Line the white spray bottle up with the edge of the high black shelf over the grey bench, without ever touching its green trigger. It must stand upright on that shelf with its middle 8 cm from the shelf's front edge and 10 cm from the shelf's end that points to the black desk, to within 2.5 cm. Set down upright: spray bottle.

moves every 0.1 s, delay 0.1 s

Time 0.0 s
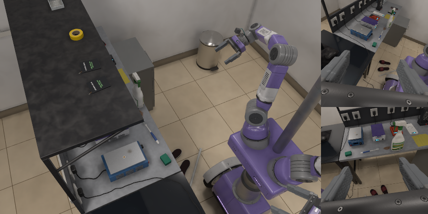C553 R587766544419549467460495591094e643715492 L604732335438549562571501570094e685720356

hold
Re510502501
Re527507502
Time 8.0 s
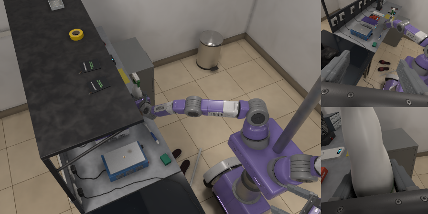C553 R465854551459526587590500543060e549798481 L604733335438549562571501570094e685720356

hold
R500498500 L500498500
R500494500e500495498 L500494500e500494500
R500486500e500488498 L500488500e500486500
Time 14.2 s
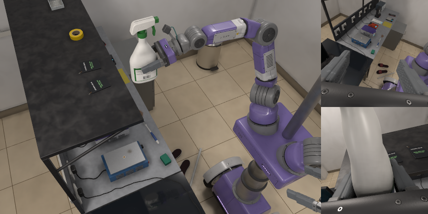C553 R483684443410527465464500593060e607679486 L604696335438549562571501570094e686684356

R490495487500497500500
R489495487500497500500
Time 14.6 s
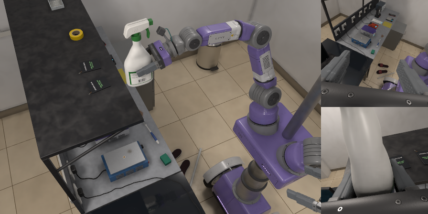C553 R478683437412527462460499592060e600681483 L604696335438549562571501570094e686684356

R483497480
R470500471e461518481
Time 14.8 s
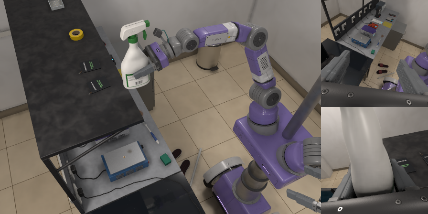C553 R476682433412527460458500591060e596682482 L604696335438549562571501570094e686684356

R464504466e454525477
R464507470500500501500e457528476
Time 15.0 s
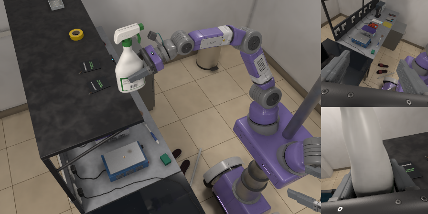C553 R470682427413527459457500590060e588686478 L604696335438549561571502570094e686684356

R472509475e466525479
R481510483e476521484
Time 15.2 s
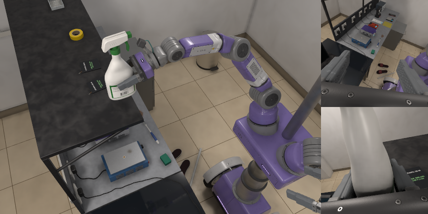C553 R461684420413527459457500590060e578692473 L603696334438549562571501570094e686684356

R489511489
R494511494
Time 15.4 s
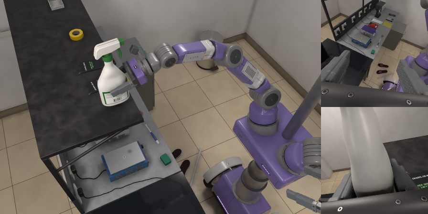C553 R456687417413527459457500590060e572697469 L604696335438549562571501570094e686684356

R498507497
R501502500
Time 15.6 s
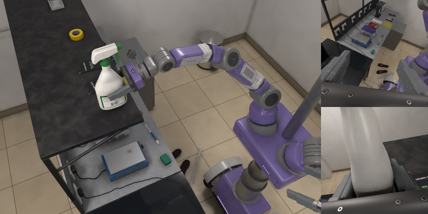C553 R454690415413526459457499590060e571699468 L604696335438549562571501570094e686684356

hold
hold
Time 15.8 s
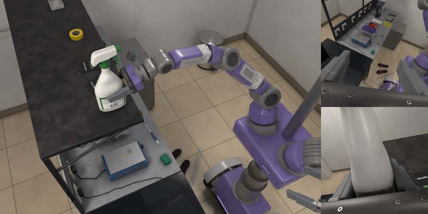C553 R454692415413526459457500590060e571699468 L604696335438549562571501570094e686684356

hold
R501498500499500500500
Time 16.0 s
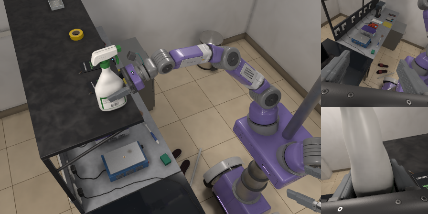C553 R454691415413526459457499590060e571699468 L604696335438549562571501570094e686684356

hold
R501500500
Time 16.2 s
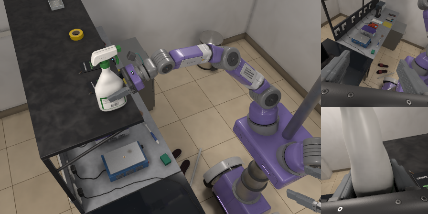C553 R454691415413526459457500590060e571699468 L604696335438549562571501570094e686684356

R502502500
R501504500
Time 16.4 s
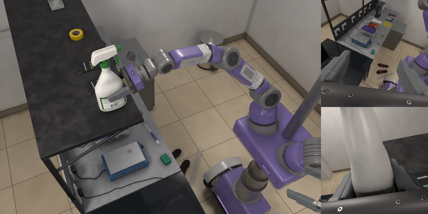C553 R454692415413526459457500590060e571699468 L604696335438549562571501570094e686684356

R501503500
R501504500
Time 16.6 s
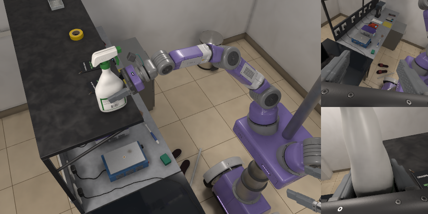C553 R454693415413526459457500590060e571698469 L604696335438549562571501570094e686684356

R502503500
R502504500
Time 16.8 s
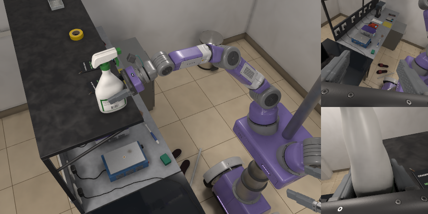C553 R454694415413526459457500590060e571698469 L604696335438549562571501570094e686684356

R501498500
hold
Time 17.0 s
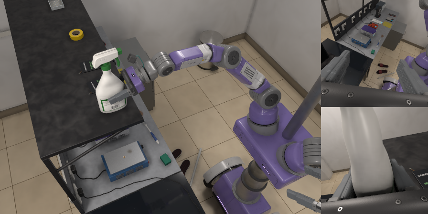C553 R455694415413525459457500590060e572698470 L604696335438549562571501570094e686684356

hold
hold
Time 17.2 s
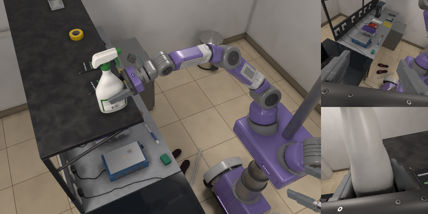C553 R454694415413526459457500590060e571698469 L604696335438549562571501570094e686684356

hold
hold
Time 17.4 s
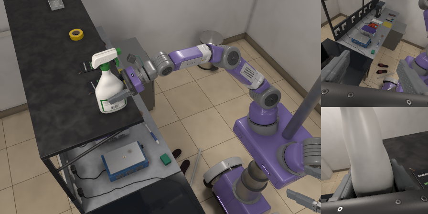C553 R454694415413526459457500590060e571698469 L604696335438549562571501570094e686684356

R501499500500500500534
hold
hold
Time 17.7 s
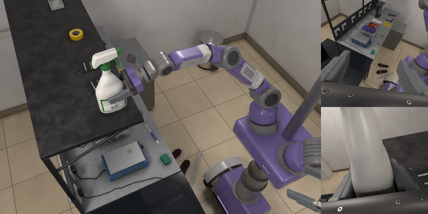C553 R454694415413526459457500590060e571698469 L604696335438549562571501570094e686684356

hold
hold
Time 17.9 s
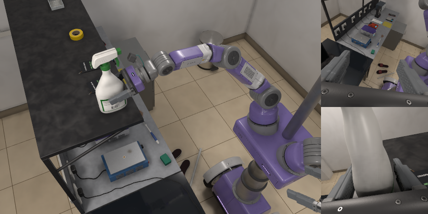C553 R455693415413526459457500590080e572698470 L604696335438549562571501570094e686684356

hold
hold
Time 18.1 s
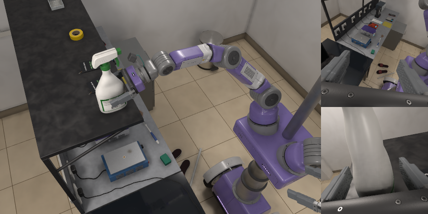C553 R455694415413526459457500590094e572698470 L604696335438549562571501570094e686684356

R505500503
R513497506
